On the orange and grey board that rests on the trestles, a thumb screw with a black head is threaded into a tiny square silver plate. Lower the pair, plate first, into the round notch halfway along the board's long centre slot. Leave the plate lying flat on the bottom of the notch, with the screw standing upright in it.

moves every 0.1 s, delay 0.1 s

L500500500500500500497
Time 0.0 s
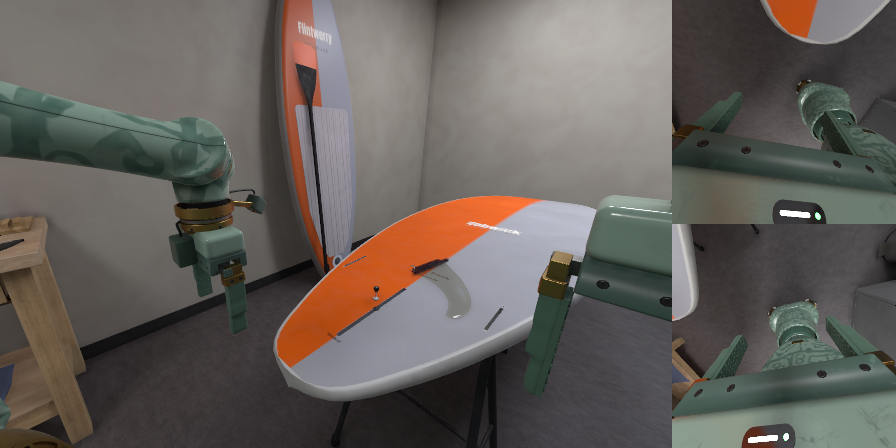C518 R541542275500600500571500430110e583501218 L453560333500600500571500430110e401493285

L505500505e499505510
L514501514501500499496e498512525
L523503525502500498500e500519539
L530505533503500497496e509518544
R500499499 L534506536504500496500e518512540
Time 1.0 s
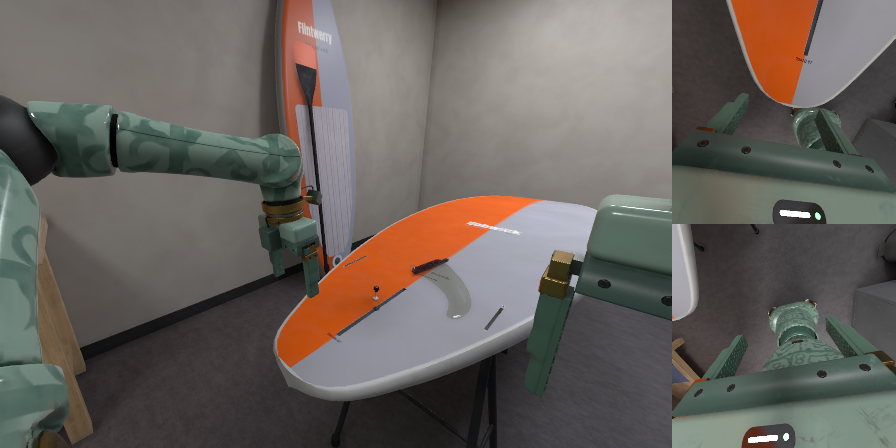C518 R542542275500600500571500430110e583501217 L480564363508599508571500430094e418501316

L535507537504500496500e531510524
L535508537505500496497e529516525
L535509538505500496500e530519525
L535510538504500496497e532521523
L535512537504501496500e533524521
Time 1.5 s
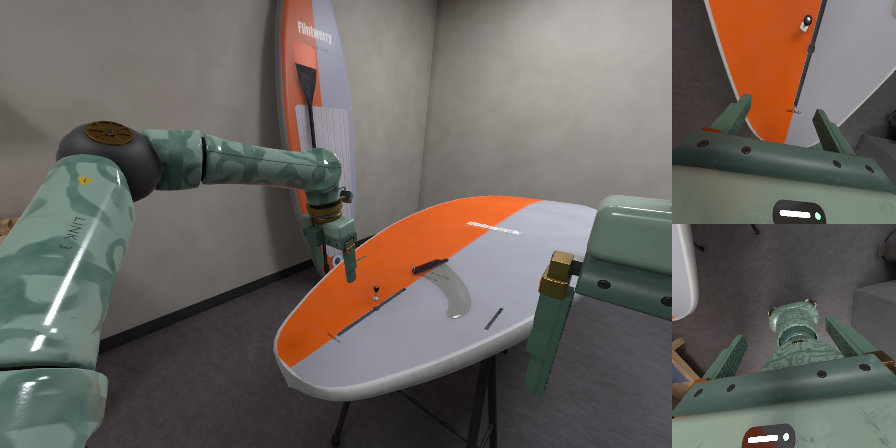C518 R542542275500600500571500430110e583501217 L499569383514598514571500430084e436510330

L534514536505501496496e532528520
L532515533505500496500e531528517
L528517529504500496500e530527514
L522517523503500497500e527521509
L517515517503500498500e521515505
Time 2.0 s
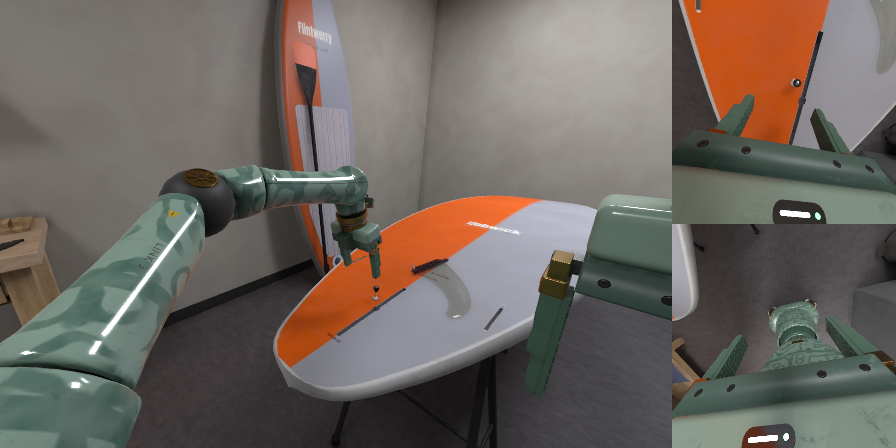C518 R542542275500600500571500430110e583501217 L513578400519596519571499430080e452523338

L510509509
L505503503
L501499500501500499500
hold
hold
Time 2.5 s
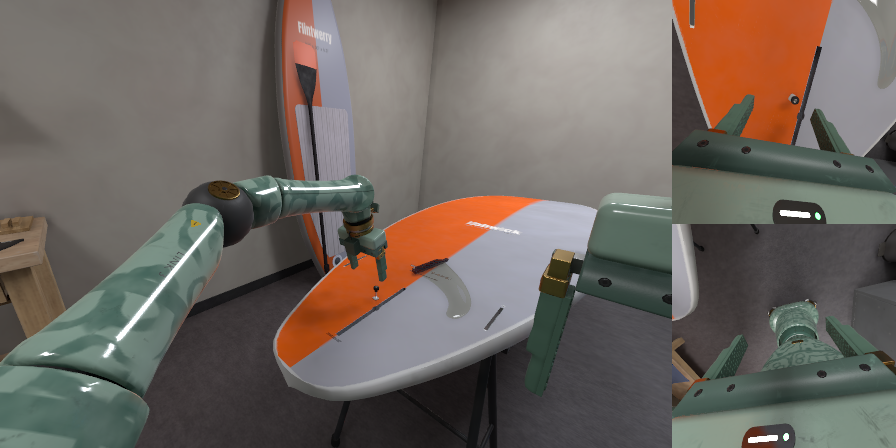C518 R541541275500600500571500430110e583501217 L516580402521596521571500430080e455525338

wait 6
L499498499
hold
hold
L501501499500500500480
L506507496
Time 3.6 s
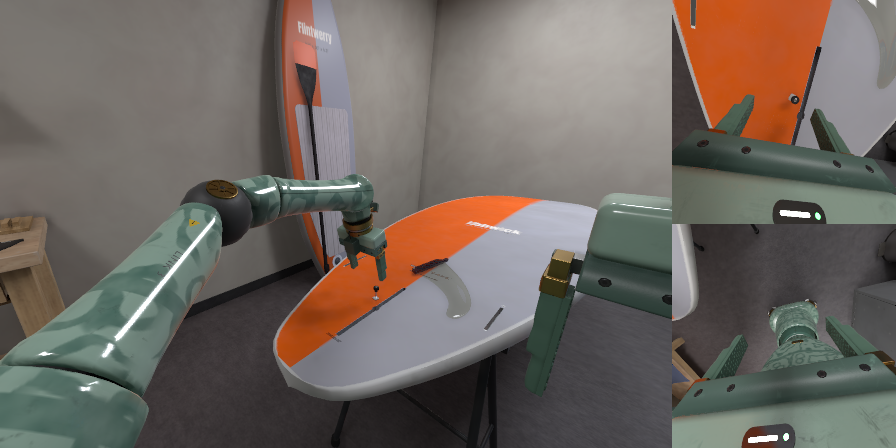C518 R541541275500600500571500430110e583501217 L516580402521595521571500430080e454525338

L511513494500500500466
L512516494
L510517497500501500490
L506515499
L503512501500500500494
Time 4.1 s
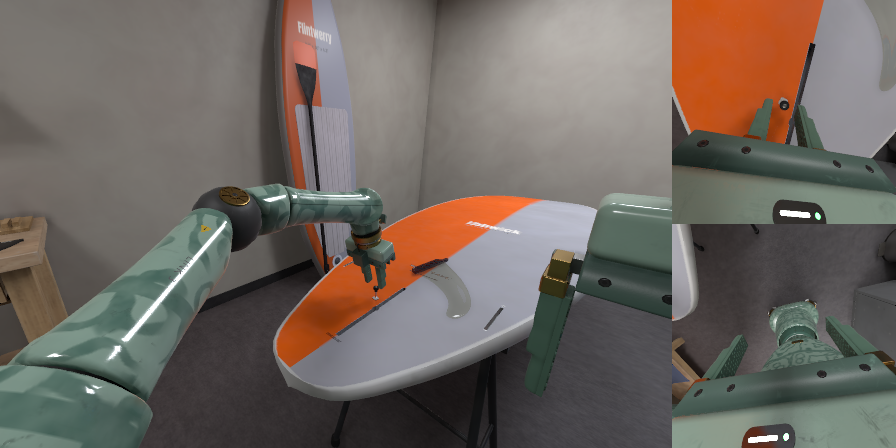C518 R541541275500600500571500430110e583501217 L521588400521596521571500429032e458528339

L502507501
L501504501
hold
hold
L500499499500500500474
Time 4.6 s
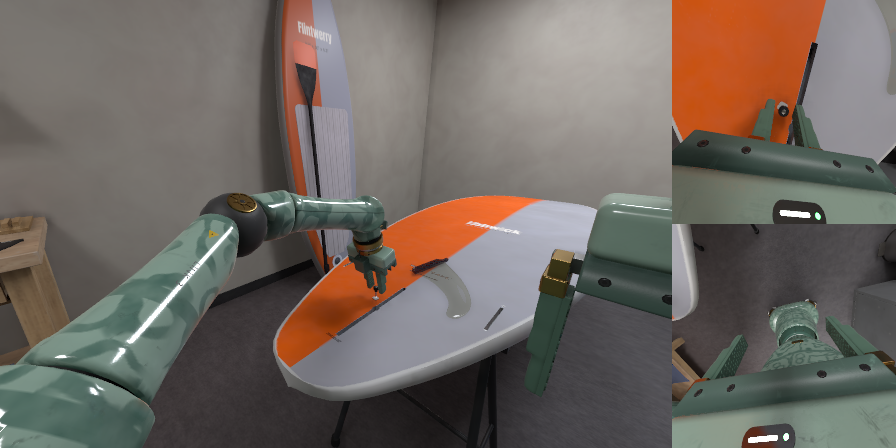C518 R541541275500600500571500430110e583501217 L522591401521596521571500430026e459529339

hold
hold
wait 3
L499493498501496500500
L499488496501492500500
L498484490500490499500e493488498
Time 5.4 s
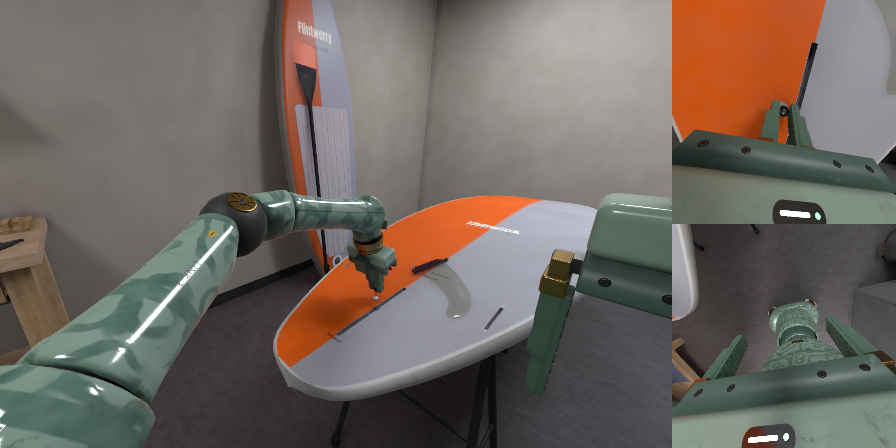C518 R541541275500600500571500430110e583501217 L522590401520596522573500431013e459528339

L498485484499488500500e490490498
L497489482500487500500
L497494482500488500500
L498497485499491500500
L498500489499494500500
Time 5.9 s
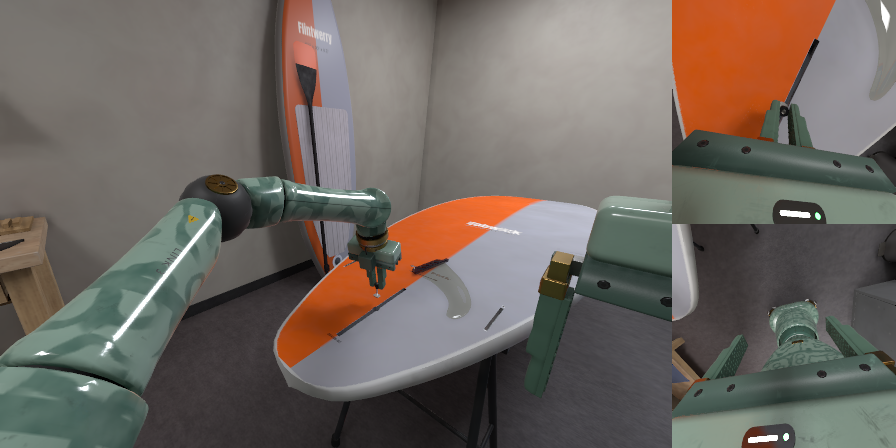C518 R542542275500600500571500430110e583501217 L521584393515595526586500450013e454521337

L499501494500497500500
hold
L500499499
hold
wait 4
L499505499500499500500
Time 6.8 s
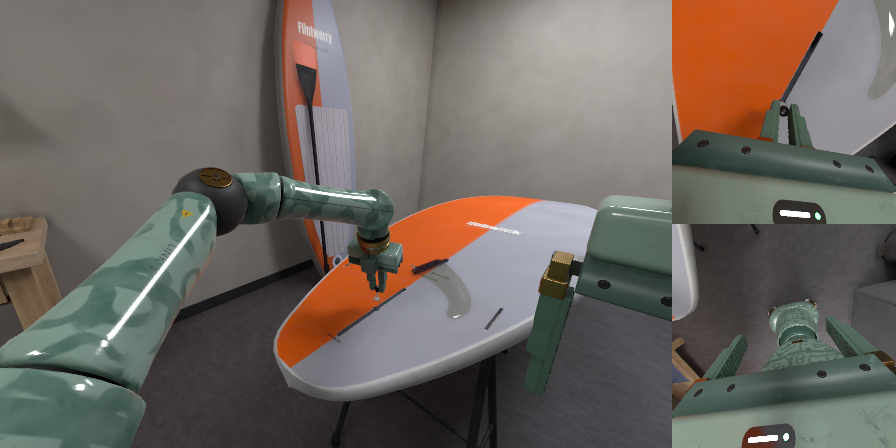C518 R542542275500600500571500430110e583501217 L521585391514595526588500453013e454521337

L499510500
L499512500
L499511500
L500508499
L500505499
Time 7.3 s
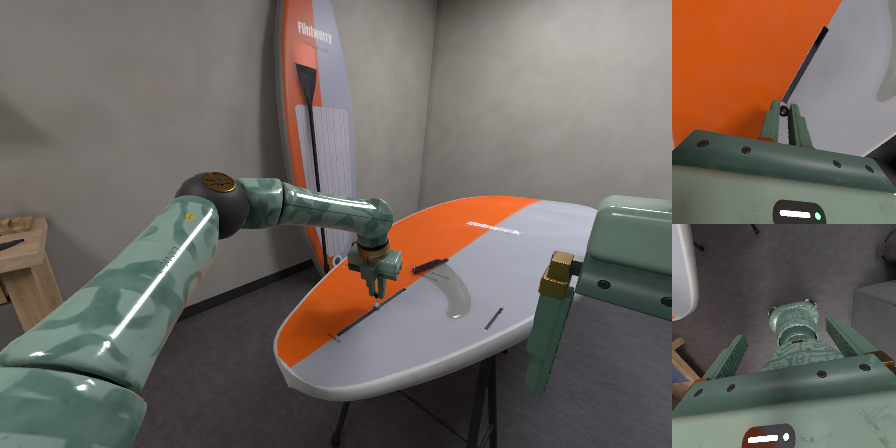C518 R542542275500600500571500430110e583501217 L520589391514596526589500454013e454522337

L500504500
L499504500
hold
L500500499
hold
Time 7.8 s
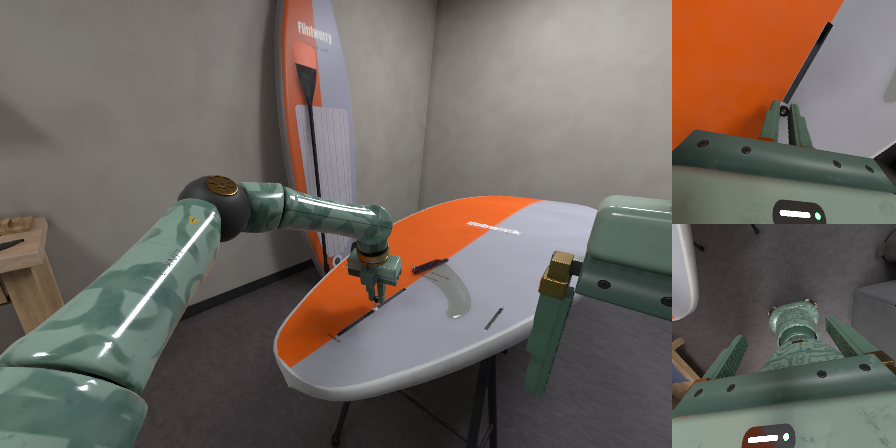C518 R542542275500600500571500430110e583501217 L520592391514595526589500454013e454523338

hold
hold
L499503500
L499507500
L499509500
L500507499
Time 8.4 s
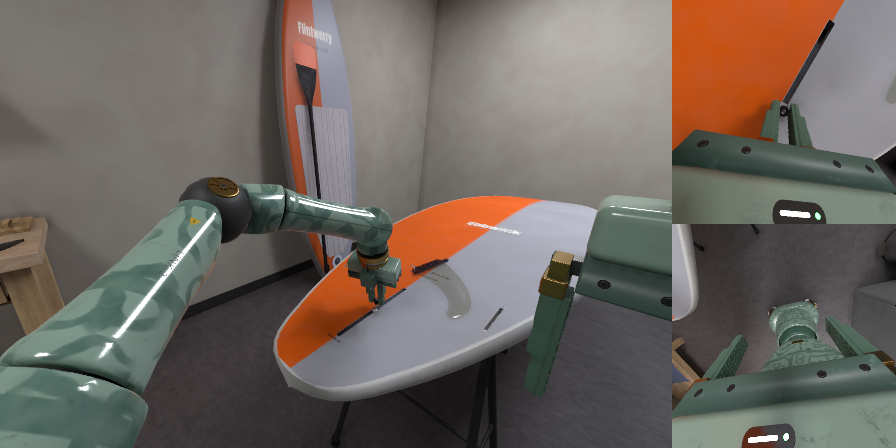C518 R542542275500600500571500430110e583501217 L520594391513596526589500454013e454524338

L500505499
hold
L500501499
hold
hold
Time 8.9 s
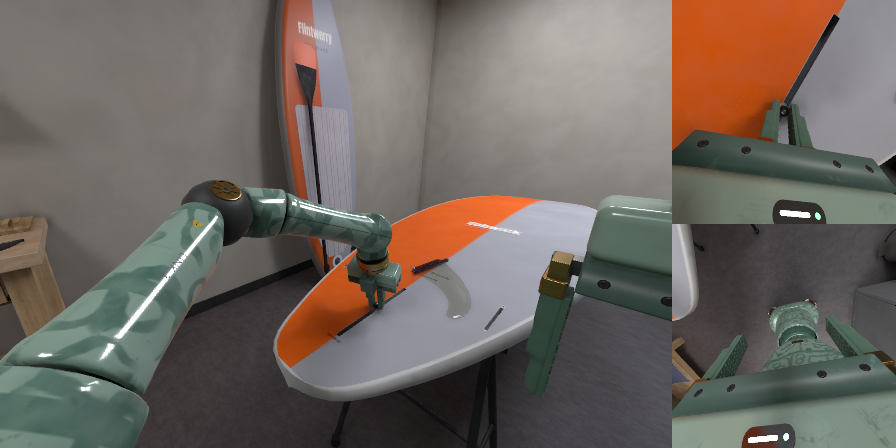C518 R542542275500600500571500430110e583501217 L521596391514595527589500454013e455525338

L500500500500500500519
hold
hold
hold
L499494498500500500518
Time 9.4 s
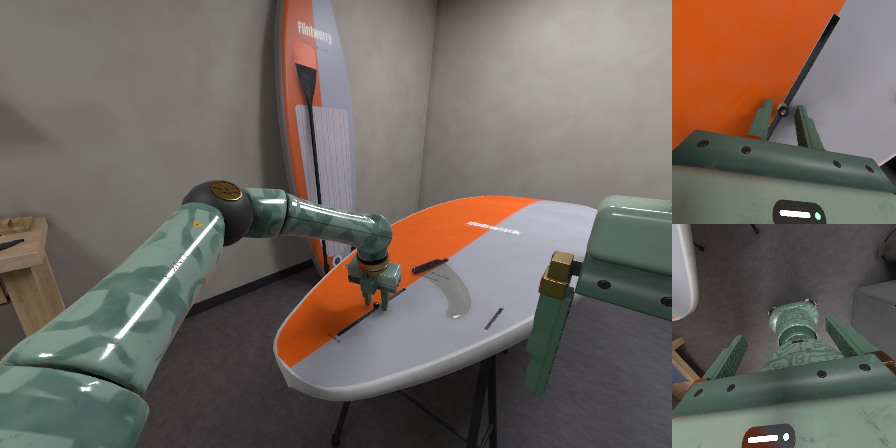C518 R542542275500600500571500430110e583501217 L521597391513595527589500454032e455525338

L497485495
L495472492500500500535
L494459489
L494458488500500500531
L495467491
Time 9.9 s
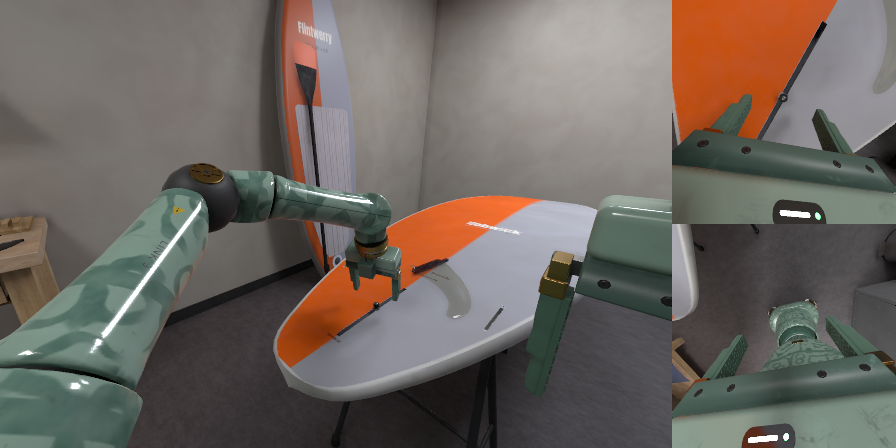C518 R542542275500600500571500430110e583501218 L518581387514595527589500454110e450517335

L497480495
L499491497
hold
hold
L499499500
hold
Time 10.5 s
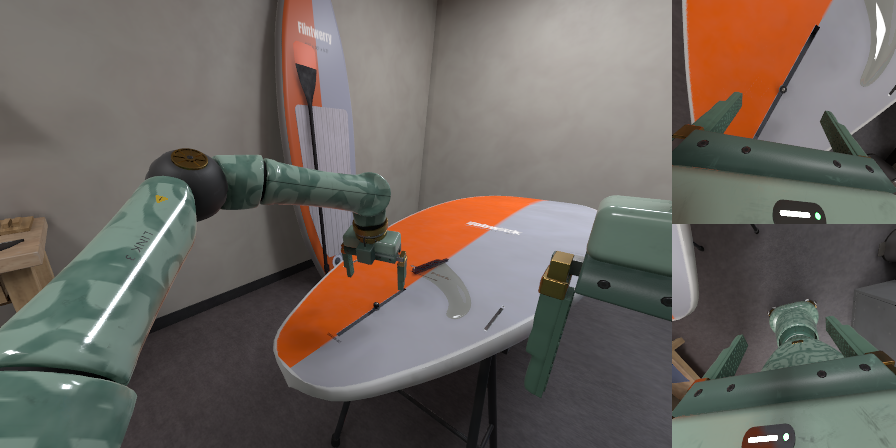C518 R542542275500600500571500430110e583501217 L518576385514595527589500454110e449515334

hold
hold
hold
hold
hold
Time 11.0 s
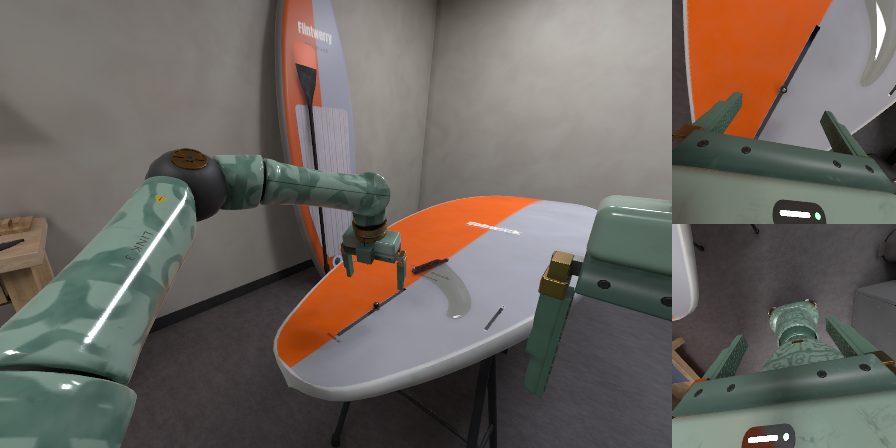C518 R542542275500600500571500430110e583501217 L518576386514595527589500454110e448515334

hold
hold
hold
hold
hold
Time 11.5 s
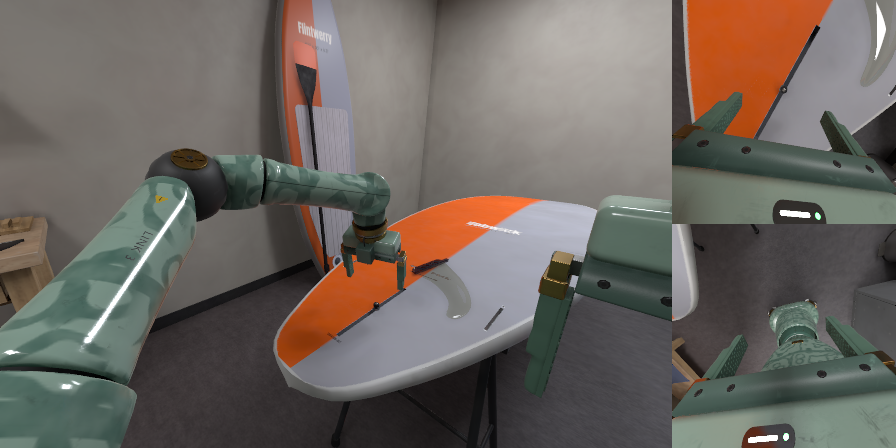C518 R542542275500600500571500430110e583501217 L518576386514595527589500454110e448515334

done
